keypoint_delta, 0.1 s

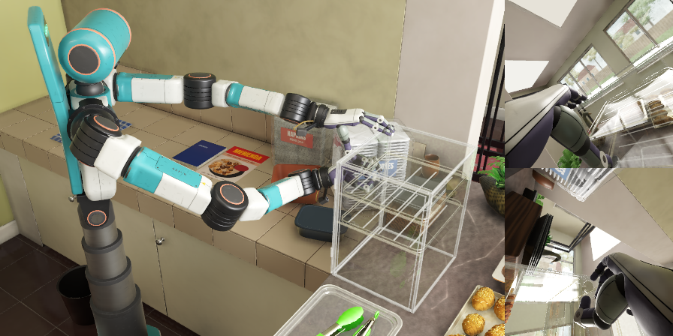R 328 794 1300, 77 0 -64, 55 -50 67, 15, tips 17 24 104, 17 72 105, 7 36 87, -9 31 78, -18 32 70. L 287 671 1265, 62 75 -22, -72 66 20, 93, tips 15 10 122, 21 -110 116, 3 -114 120, -13 -112 117, -28 -102 98. Camera 983, -2 50 87, 100 3 0

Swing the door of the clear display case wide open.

R505504499502498502497503496t500500500i500501500m500500499r500499499l500500500 L509526494483504515487525508t500500500i500524507m503538504r501521507
